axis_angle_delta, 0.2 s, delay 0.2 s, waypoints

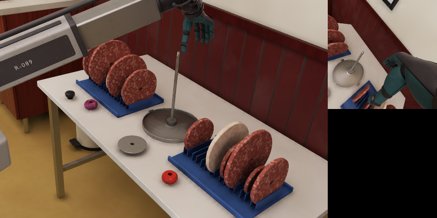R 668 -373 425, 0 0 -100, 100 0 0, 93, tips 15 -10 122, 21 103 119, 4 105 123, -13 105 119, -28 101 98. Base. Camera -418 -870 886, 76 40 -52, 51 -86 7

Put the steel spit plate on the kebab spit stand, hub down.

position: -1.0 2.0 -3.4; rotation: -0.49 0.36 0.79 8.6; gripper: 8.7; thumb: 0.0 0.8 0.0; index: 0.0 -0.7 0.2; middle: 0.0 -0.7 0.0; ring: 0.0 -0.8 0.0; little: 0.0 -0.5 0.3
base: 0.0 0.0 0.0
